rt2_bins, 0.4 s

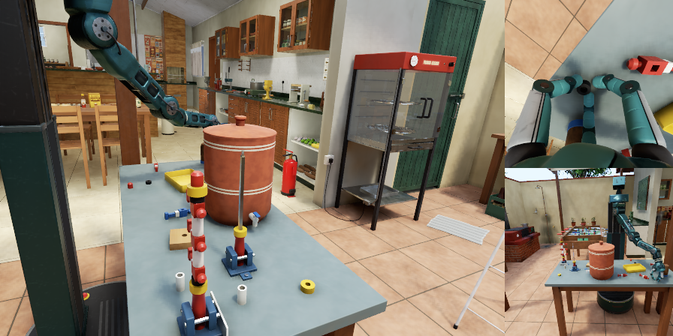R 576 271 15, 0 0 -100, -97 -24 0, 22, tips 0 -20 152, 14 8 151, -19 11 152. Base. Camera 127 -1066 456, 40 87 -30, 91 -41 4

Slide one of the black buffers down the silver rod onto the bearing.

0 127 128 132 128 128 129 249 128 129 128 127 127 128 129 127 128 128 128 128
